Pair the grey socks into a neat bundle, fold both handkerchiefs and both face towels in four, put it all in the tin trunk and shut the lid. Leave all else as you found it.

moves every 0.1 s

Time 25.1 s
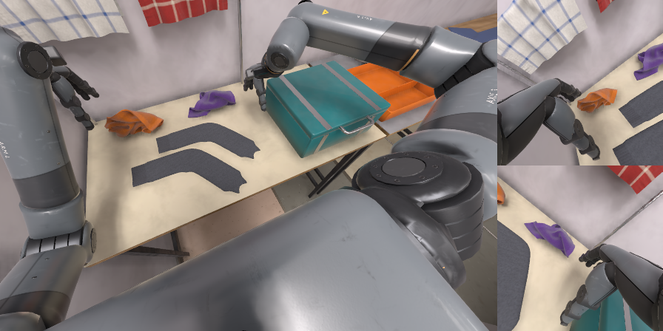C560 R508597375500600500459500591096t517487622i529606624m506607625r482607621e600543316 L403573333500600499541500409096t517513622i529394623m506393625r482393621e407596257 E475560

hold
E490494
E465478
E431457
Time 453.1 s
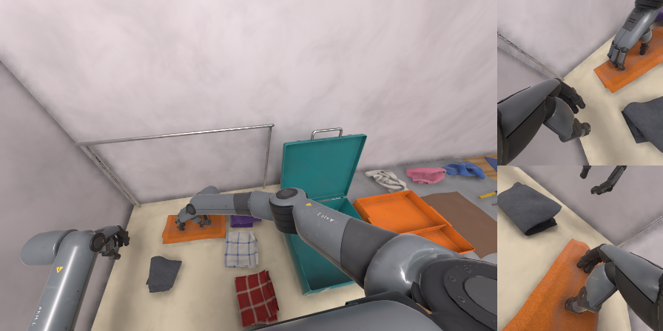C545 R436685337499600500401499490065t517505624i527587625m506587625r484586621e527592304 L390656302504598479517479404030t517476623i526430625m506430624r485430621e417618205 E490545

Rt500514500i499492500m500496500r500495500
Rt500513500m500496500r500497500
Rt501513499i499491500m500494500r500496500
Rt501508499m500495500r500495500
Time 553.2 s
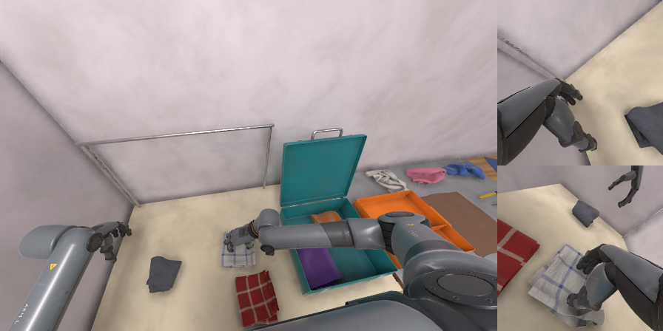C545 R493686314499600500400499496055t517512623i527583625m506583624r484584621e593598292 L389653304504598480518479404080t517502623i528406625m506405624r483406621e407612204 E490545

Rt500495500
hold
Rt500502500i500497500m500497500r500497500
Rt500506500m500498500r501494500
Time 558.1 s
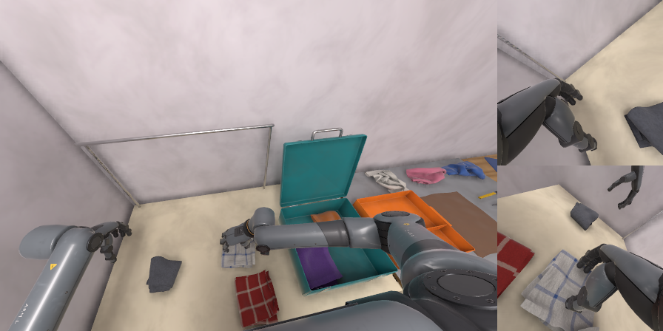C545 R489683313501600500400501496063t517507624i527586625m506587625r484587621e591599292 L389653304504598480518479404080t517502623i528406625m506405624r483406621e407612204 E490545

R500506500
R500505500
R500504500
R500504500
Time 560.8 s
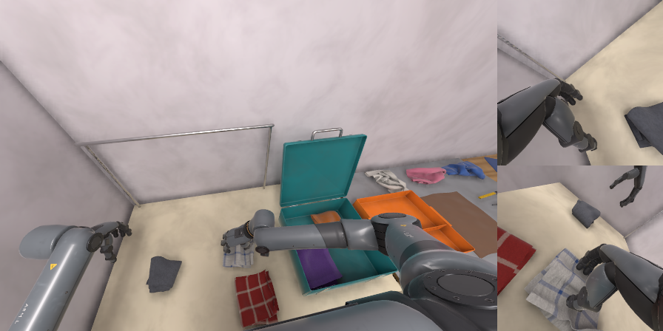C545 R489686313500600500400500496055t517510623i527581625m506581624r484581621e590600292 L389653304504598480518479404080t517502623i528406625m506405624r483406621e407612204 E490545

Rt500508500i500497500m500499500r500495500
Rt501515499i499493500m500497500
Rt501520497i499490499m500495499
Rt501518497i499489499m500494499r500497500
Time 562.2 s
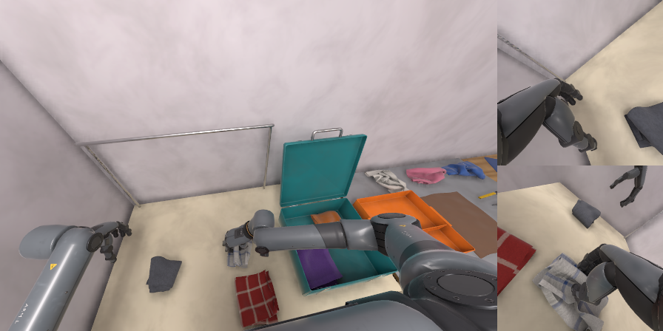C545 R489687313500600500400500496019t517532622i525566623m506569624r486564621e589600292 L389653304504598480518479404080t517502623i528406625m506405624r483406621e407612204 E490545

Rt500497501
Rt500497501i500501501r500499500
hold
Rt500501500i500499500m500499500r500499500
Rt500502500r500499500
Rt500505499i500497499m500498500
Rt501510497i500494498m500496499r500499500
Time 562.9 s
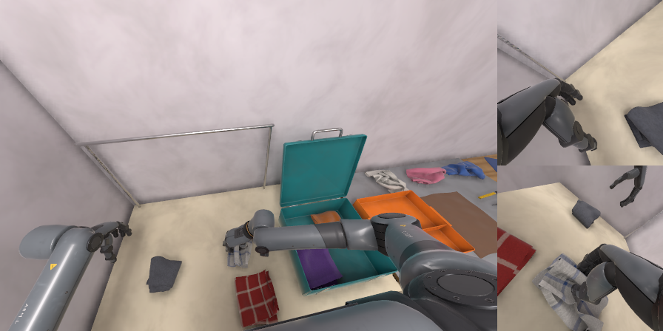C545 R489686313500600500400500496016t517533622i525564624m506567624r486562621e590600292 L389653304504598480518479404080t517502623i528406625m506405624r483406621e407612204 E490545

Rt501514496i499492498m500495499r500499500
Rm500496499r500499500
Ri500495499m500497500r500498500
Rt501506498i500495499m500497500r500497500
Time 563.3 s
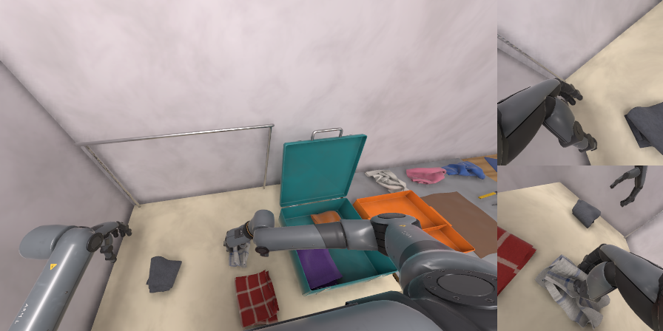C545 R489687313501600500400501496004t518541620i525559623m506562623r486561621e589600292 L389653304504598480518479404080t517502623i528406625m506405624r483406621e407612204 E490545

Rt501507498m500497500
Ri500494499m500497500r500498500
Rt501508497m500497499r500498500
Rt501509497i499493498m500496499r500498500
Rr500498500
hold
Rt501510497i499493498r500498500
hold
Ri499492498m500496499
Rt501511496r500498499
hold
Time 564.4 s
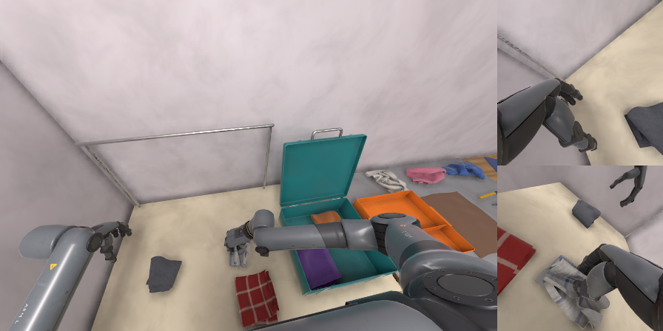C545 R489686313500600500400500496002t517540622i525558624m506559624r487556621e590600292 L389653304504598480518479404080t517502623i528406625m506405624r483406621e407612204 E490545

Rt501512496i499491497m500496499
Rr500498500
R501500500
R501497500m500495498
R500494500t501513495r500498499
R499492500
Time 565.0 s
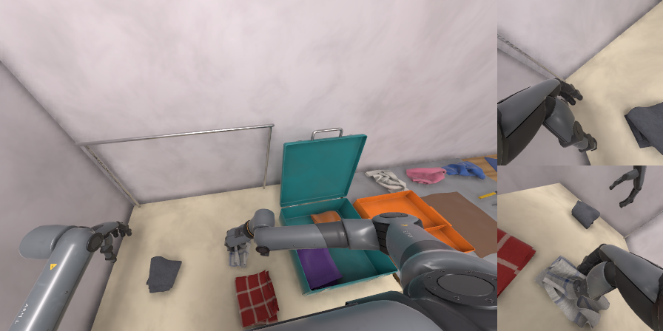C545 R489685313501600500400501496002t517540622i525558624m506559624r487556622e590600292 L389653304504598480518479404080t517502623i528406625m506405624r483406621e407612203 E490545

R500490500
R501486500
R501481500
R501480500
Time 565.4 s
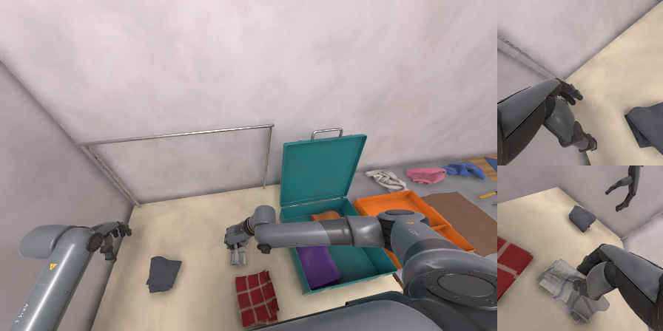C545 R489679313501600501400501496002t517540622i525558624m506559624r487555621e592597293 L389653304504598480518479404080t517502623i528406625m506405624r483406621e407612204 E490545

R501482500
R500490500
R500497500
R500500500
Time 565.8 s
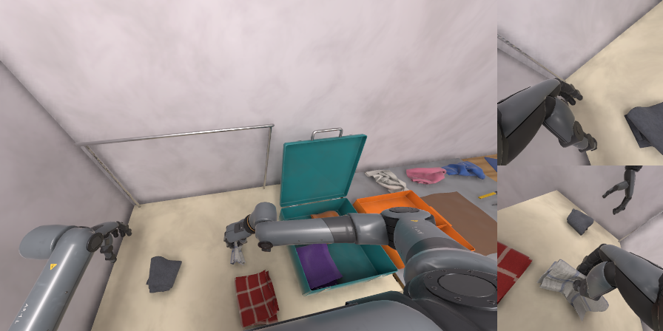C545 R490674313501600500400501496002t517540622i525558624m506559624r487555621e594596293 L389653304504598480518479404080t517502623i528406625m506405624r483406621e407612204 E490545

hold
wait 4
R504489501
R508477502500499500500
R509472502
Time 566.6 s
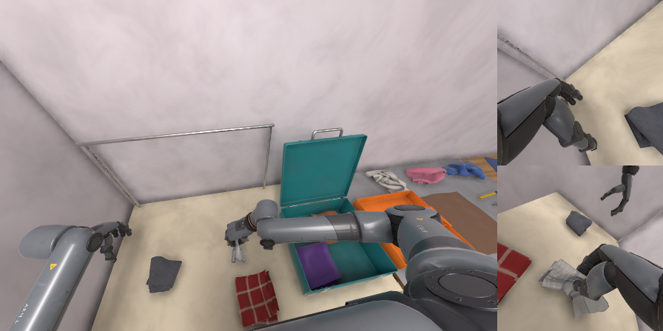C545 R491670313501600501400501495002t517540622i525558624m506559624r487555621e596593294 L389653304504598480518479404080t517502623i528406625m506405624r483406621e407612203 E490545

R509473502
R509473502500499500500
R510473502
R516474504
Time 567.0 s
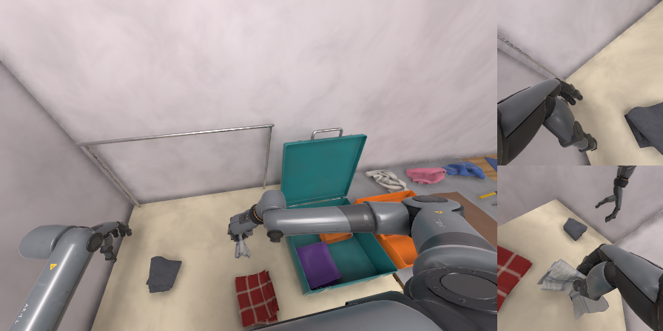C545 R495658314500600501400500494002t517540622i525558624m506559624r487555621e601585295 L389653304504598480518479404080t517502623i528406625m506405624r483406621e407612203 E490545

R523474506500499500500
R526475506499498500500
R527475506499498500500
R526475506500498499500e517464494
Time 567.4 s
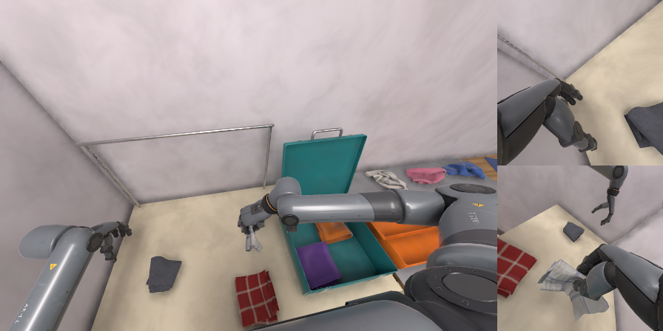C545 R504648316500600500400500492002t517540622i525558624m506559624r487555621e609572292 L389653304504598480518479404080t517502623i528406625m506405624r483406621e407612204 E490545

R526477506500498499500
R528485506
R530493507499498500500
R531497507
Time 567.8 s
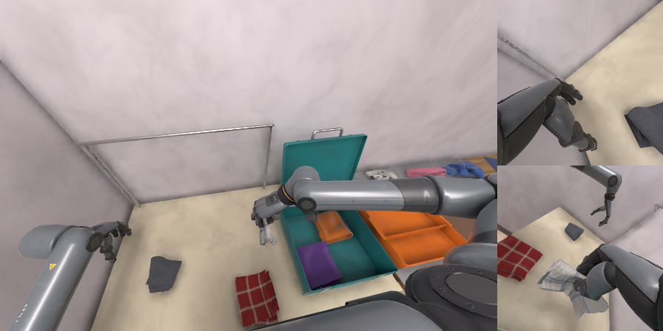C545 R518640319500600501401501490002t517540622i525558624m506559624r487555621e616559288 L389653304504598480518479404080t517502623i528406625m506405624r483406621e407612204 E490545

R531497507500498500500
R531497508
R531497508500498499500
R531497507
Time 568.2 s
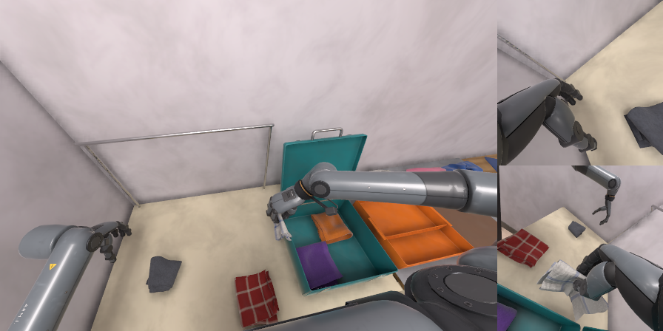C545 R531638323500600501401501487002t517540622i525558624m506559624r487555621e619551282 L389653304504598480518479404080t517502623i528406625m506405624r483406621e407612204 E490545

R531498507499498500500
R531500507
R531502507500498500500
R530504507
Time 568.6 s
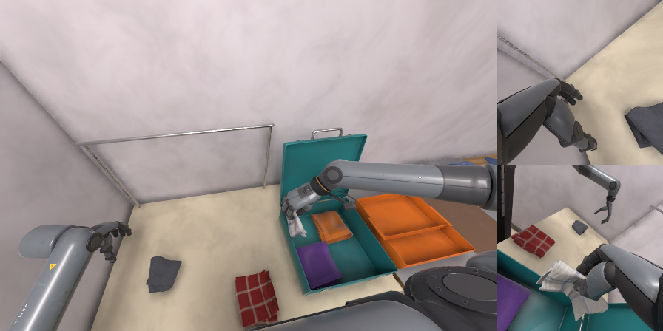C545 R544638326500600501401500485002t517540622i525558624m506559624r487555621e621546277 L389653304504598480518479404080t517502623i528406625m506405624r483406621e406612204 E490545

R530504507500498499500
R530504507
R529505506
R523513505499499500500
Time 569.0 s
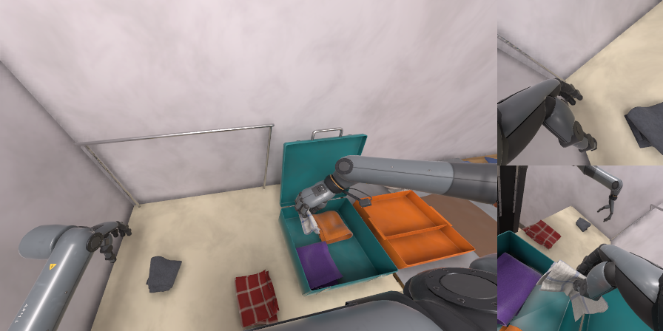C545 R556640328500600501401501483002t517540622i525558624m506559624r487555621e622544274 L389653304504598480518479404080t517502623i528406625m506405624r483406621e407612203 E490545

R516522504
R512526504
R511526504
R507525502e498513506
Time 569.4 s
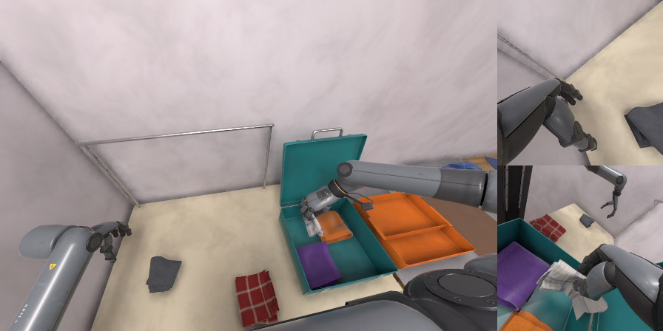C545 R563651330500600500402500482002t517540622i525558624m506559624r487555621e622550276 L389653304504598480518479404080t517502623i528406625m506405624r483406621e407612203 E490545

R503525500e498513507
R502525500e497514507
R501525501
R501524501
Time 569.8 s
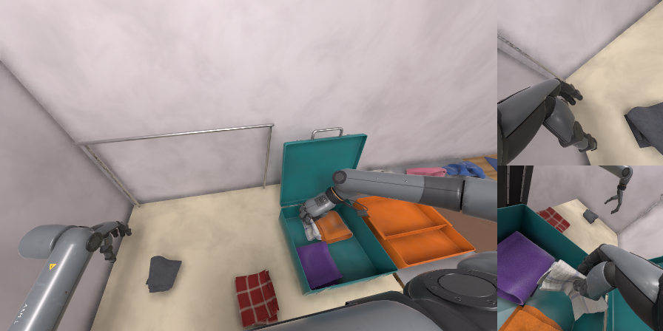C545 R564661330500600500402500482002t517540622i525558624m506559624r487555621e620557279 L389653304504598480518479404080t517502623i528406625m506405624r483406621e407612204 E490545

R501523500
R501514500
L500500500
R499500500501500500500
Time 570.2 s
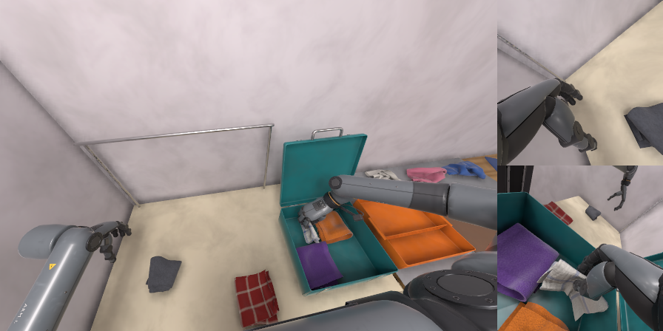C545 R565668330500600500402500482002t517540622i525558624m506559624r487555621e619561280 L389653304504598480518479404080t517502623i528406625m506405624r483406621e406612203 E490545

hold
hold
hold
hold
hold
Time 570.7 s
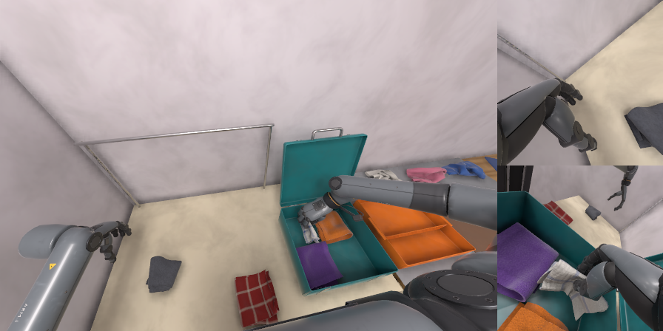C545 R565668330500600500402501482002t517540622i525558624m506559624r487555621e619561280 L389653304504598480518479404080t517502623i528406625m506405624r483406621e406612204 E490545

hold
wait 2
R500506500
R500513500
R500516500
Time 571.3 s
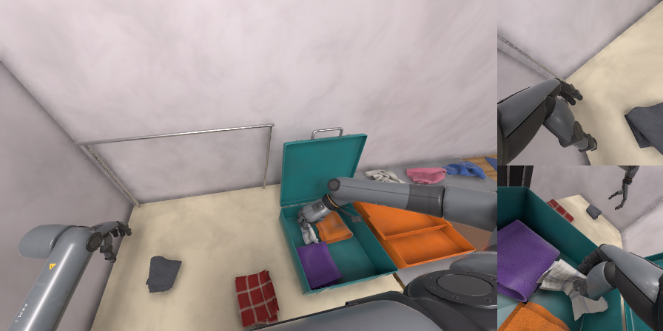C545 R565671331500600500402501482002t517540622i525558624m506559624r487555621e619563281 L389653304504598480518479404080t517502623i528406625m506405624r483406621e406612204 E490545

R500515500
R497512499
R494509498
R493508498
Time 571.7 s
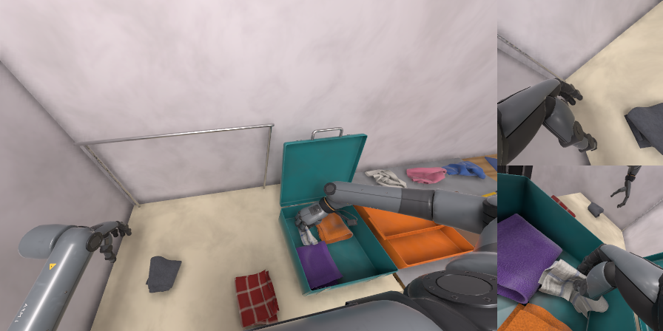C545 R563676330500600500402500482002t517540622i525558624m506559624r487555621e618567282 L389653304504598480518479404080t517502623i528406625m506405624r483406621e406612204 E490545

R493508499
R493508499
R494507499
R496508499
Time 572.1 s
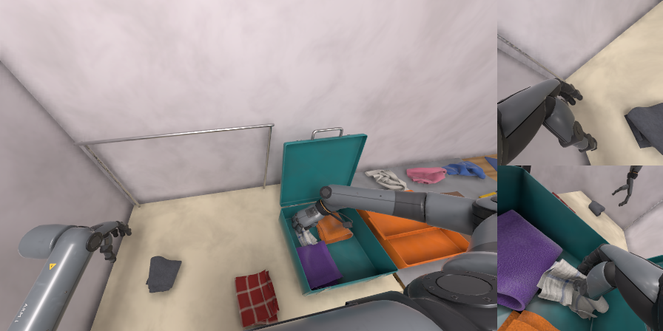C545 R560679330501600500402501482002t517540622i525558624m506559624r487555621e616570283 L389653304504598480518479404080t517502623i528406625m506405624r483406621e406612204 E490545

R498509500
R499509500
R500508500
R499507500
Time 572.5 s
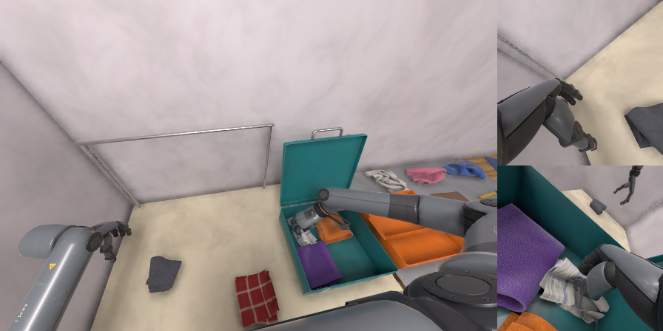C545 R560683330500600500402500482002t517541622i525558624m506559624r487555621e615573283 L389653304504598480518479404080t517502623i528406625m506405624r483406621e406612204 E490545

R500506500
R500506500e497501504
R500505500e498500503
hold
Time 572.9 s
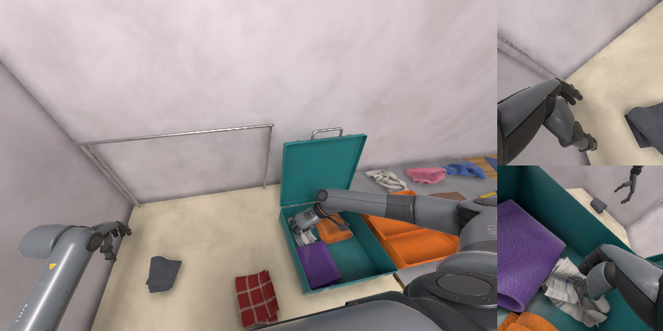C545 R560685330500600501402500482002t517540622i525558624m506559624r487555621e614574285 L389653304504598480518479404080t517502623i528406625m506405624r483406621e407612204 E490545

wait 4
Rt501509497i499493498m500497500
Rt501506498i500494499m500498500
R501502499i500495498r500499500
Rt500502499i500498499m500500499r500502500
Rt499496501i500502500m500502500r500505500
Rt499493501i500504500m500503500r499507500
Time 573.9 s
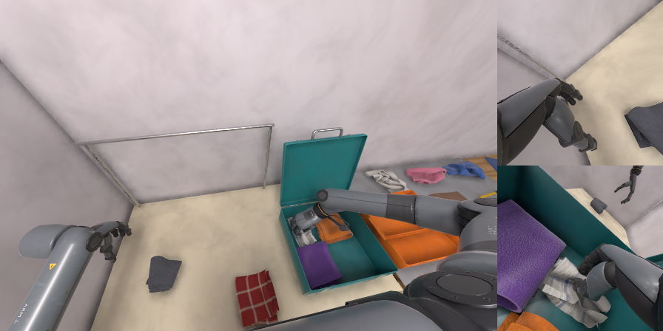C545 R560685330500600501402500482004t517538622i525558624m506559624r487557621e615574285 L389653304504598480518479404080t517502623i528406625m506405624r483406621e407612204 E490545

Rt499493501m500503501
R501501500t500493501i500504501
Rt500491501i501507501m500504501r500504500
Rt500491501i501507501m500505501
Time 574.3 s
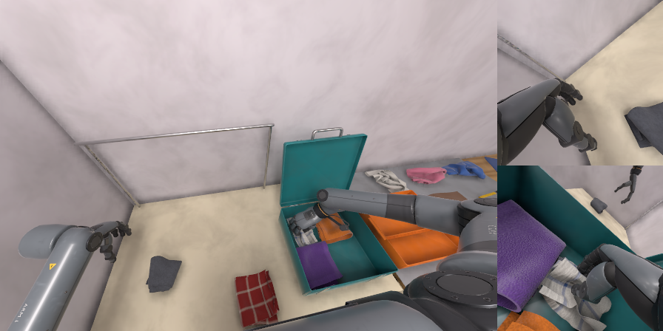C545 R560685330500600501402501482015t517531623i525562624m506562625r486563621e614573285 L389653304504598480518479404080t517502623i528406625m506405624r483406621e407612204 E490545

Ri501507501m500504500
Rm500503500
Rt500495500i501506501m500505500r500503500
Rm500503500
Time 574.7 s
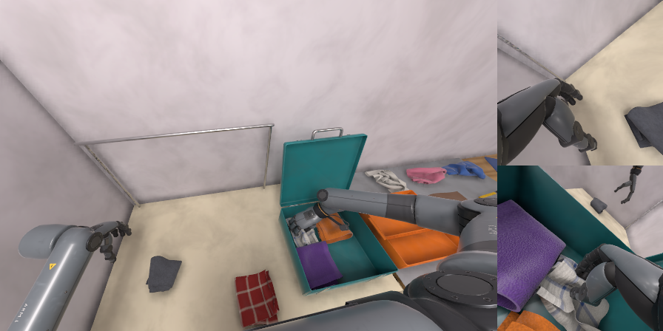C545 R560685330500600501402501482026t517525624i525567625m506567625r486566621e615573285 L389653304504598480518479404080t517502623i528406625m506405624r483406621e407612204 E490545

Rt501494499i501507500m500503500r500504500
R501502499i501507500r500503500
Rt500495500i501508500m500504500r500505500
Rt500499500i501507500
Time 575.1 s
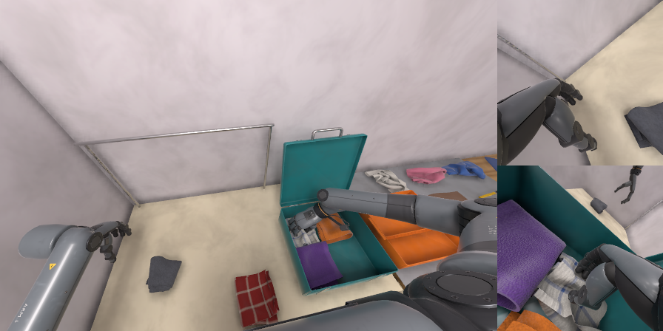C545 R560685330500600501402500482035t517519623i526572625m506570625r485570621e615573284 L389653304504598480518479404080t517502623i528406625m506405624r483406621e406612204 E490545

Rt500499501i501508500m500506500r500505500
Rm500505500
Rt500497500i501507500m500507500r500504500
Rt500496500m500506500r500503500
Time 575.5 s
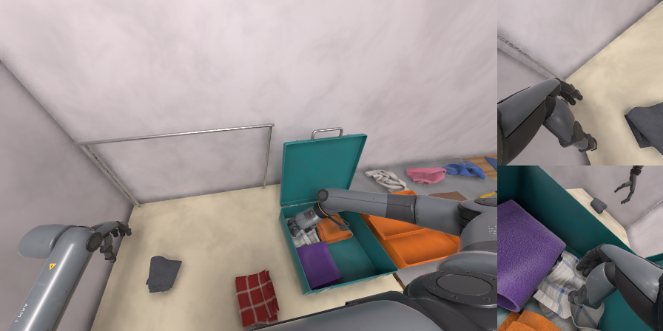C545 R560685330500600501402500482043t517518624i527580624m506577625r485575621e615573285 L389653304504598480518479404080t517502623i528406625m506405624r483406621e407612204 E490545

hold
Rt499497500i500501500
Rt499495500i500502500m500503500r500503500
R501501500t499495500
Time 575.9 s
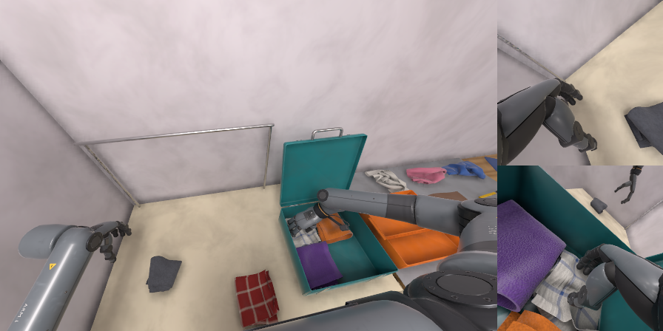C545 R560685330500600501402500482051t517515624i527583624m506582624r485578621e615573284 L389653304504598480518479404080t517502623i528406625m506405624r483406621e407612204 E490545

Rt500492500i500504500m500505500r500505500
hold
Rt500495499
Rm500503500
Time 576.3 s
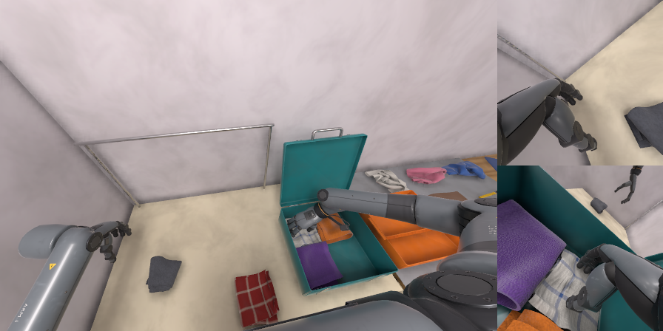C545 R560685330500600501402501482061t516508624i527586624m506585624r484583621e615573284 L389653304504598480518479404080t517502623i528406625m506405624r483406621e406612204 E490545

Rt501506500i500497500m500499500r500496500
Rt501512500i500494500m500497500
Rt501516500i499492500m500495500
Rt500511499m500496500r500497500
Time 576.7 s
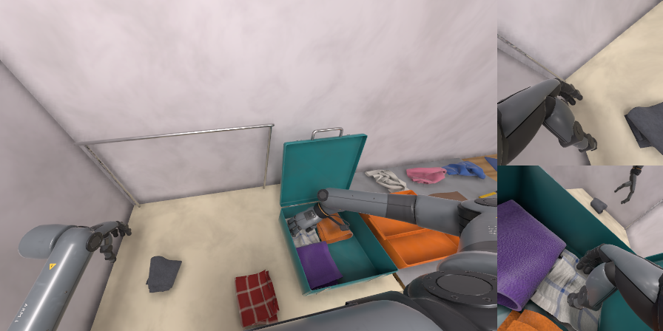C545 R560685330500600501402500482052t517514623i527582624m506584624r484580621e615573284 L389653304504598480518479404080t517502623i528406625m506405624r483406621e407612204 E490545

Rt500505500i500495500m500496500r500496500
Rm500496500r500495500
Rt500499500r500495500
Rt500499500i500498500m500497500r500496500
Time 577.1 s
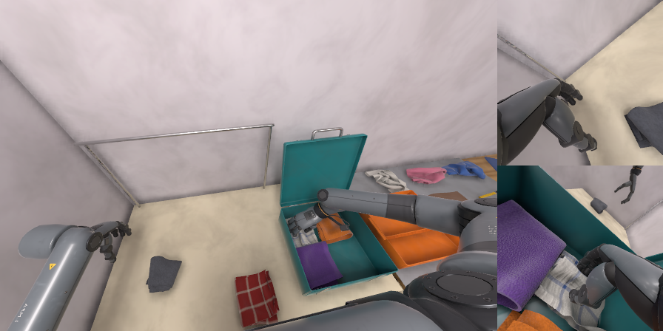C545 R560685330500600500402500482040t517522623i526577624m506579624r485575621e615573284 L389653304504598480518479404080t517502623i528406625m506405624r483406621e407612204 E490545

hold
Rt500498500r500498500
R501501500500500501500
R501501500500500502500
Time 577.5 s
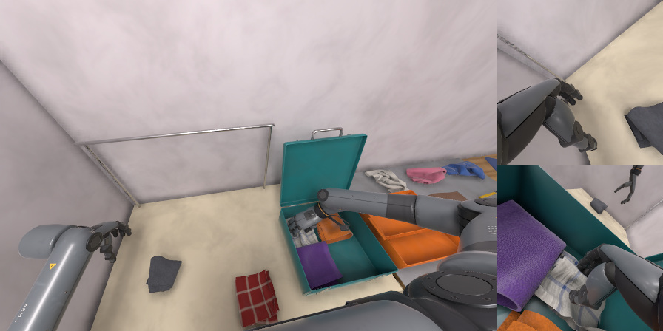C545 R560685330500600500402500482040t517520623i526576624m506577624r485571621e615574284 L389653304504598480518479404080t517502623i528406625m506405624r483406621e407612204 E490545

R501501500499500502500
R501502500499500502500
R501502500t500496501i500503501m500502501r500504500
R502502500t500495501i500503500r499506500
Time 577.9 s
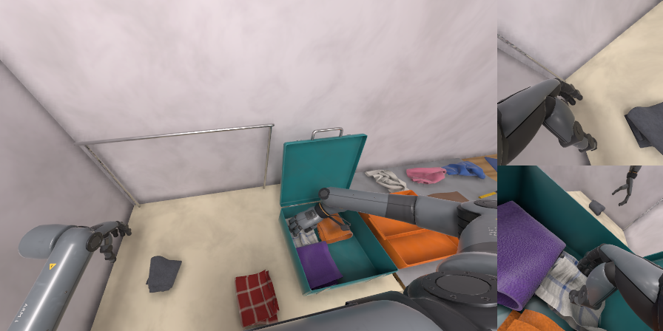C545 R560685330497600500402497482040t517520623i526576625m506577624r485572621e615574284 L389653304504598480518479404080t517502623i528406625m506405624r483406621e407612204 E490545

R503502500t500489501i501508500m500508500r499512500
R504502500t500494501i500502500m500501500r500505500
Rt500489500i500505500m500505500r499507500
R503503500t500493500i500501500m500501500r500502500
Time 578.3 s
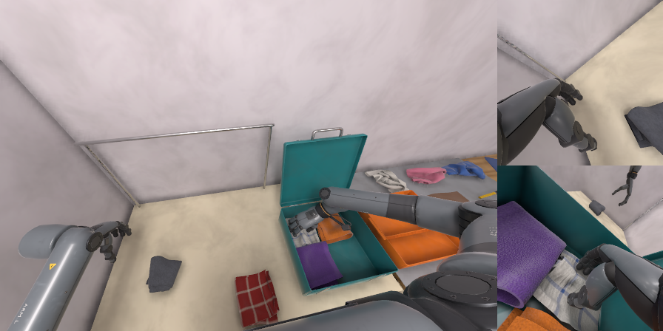C545 R561685330498600500402498482052t517514624i527582625m506581625r484581621e615574284 L389653304504598480518479404080t517502623i528406625m506405624r483406621e407612204 E490545

R503503500t500487500i501507500m500507500r499507500
R504502500t500493500i500502500m500502500r500502500
Rt501489499i501506500m500506500r499506500
R503502501t501488499i501508500m500508500r499508500
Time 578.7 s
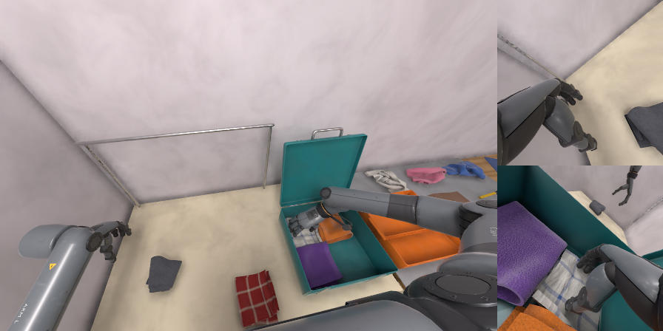C545 R562685330498600500402498482067t517503624i527587625m506587625r484587621e615574284 L389653304504598480518479404080t517502623i528406625m506405624r483406621e407612204 E490545

Rt501488499
Rt500490499i501506500m500506500
R500502499
Rt500497499i500503499m500504499r500501499
Rt500504501i500499500m500500499r500496499
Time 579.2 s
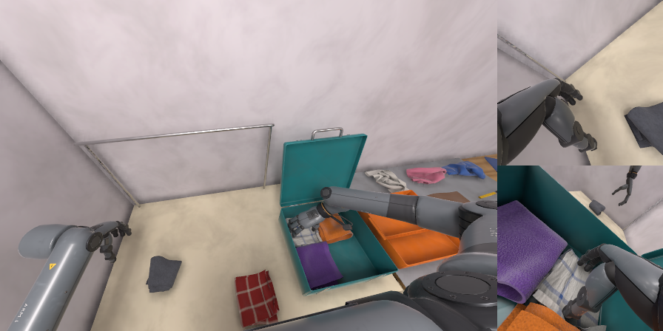C545 R563685330497600500402497482083t517494623i528594625m506592625r483593621e615574284 L389653304504598480518479404080t517502623i528406625m506405624r483406621e407612204 E490545

Rt500510502i500496501m500498500r500494500
Rt500513502i500494501m500496501
Rt500511501i500496500
Rm500499500
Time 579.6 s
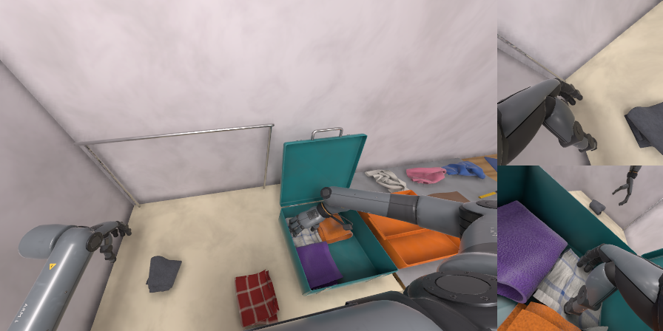C545 R563685330498600500402498482071t516502624i527589626m506589625r484588621e615574284 L389653304504598480518479404080t517502623i528406625m506405624r483406621e407612204 E490545

Rt501504500m500499500r500499500
Rt501502500r500497500
R500502500t501501500
R500499500
R500496499t501500500
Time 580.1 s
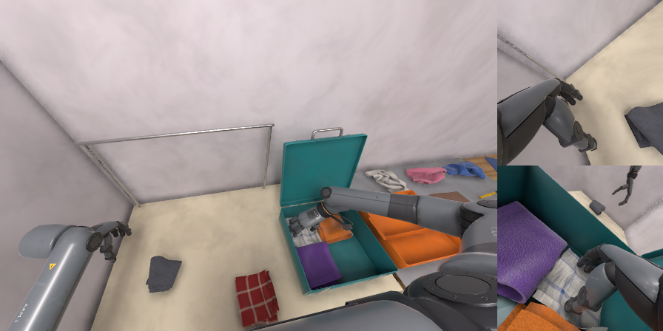C545 R563684330498600500402498482069t517503624i527589625m506588625r484585621e615574284 L389653304504598480518479404080t517502623i528406625m506405624r483406621e407612204 E490545

R500494500i500501500r500499500
R500491500t500499500
R500483499t500496500i500504500m500506500r499509500
R501475499r499510500
